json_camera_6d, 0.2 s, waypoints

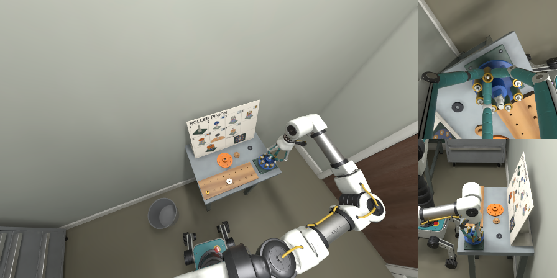R 383 102 918, 1 52 85, -62 67 -40, 12, tips 0 -12 199, 12 7 199, -10 6 199. Base. Camera 1724, -1 -52 -86
{"arm": {"position": [0.383, 0.102, 0.918], "rotation": [0.781, 0.531, -0.329, -0.624, 0.670, -0.402], "gripper": 0.012, "thumb": [0.000, -0.012, 0.199], "index": [0.012, 0.007, 0.199], "middle": [-0.010, 0.006, 0.199]}, "base": [0.000, 0.000, 0.000]}

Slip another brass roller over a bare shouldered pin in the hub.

{"arm": {"position": [0.383, 0.106, 0.924], "rotation": [0.787, 0.526, -0.323, -0.617, 0.678, -0.400], "gripper": 0.000, "thumb": [0.000, -0.003, 0.195], "index": [-0.003, -0.001, 0.193], "middle": [0.003, -0.001, 0.194]}, "base": [0.000, 0.000, 0.000]}
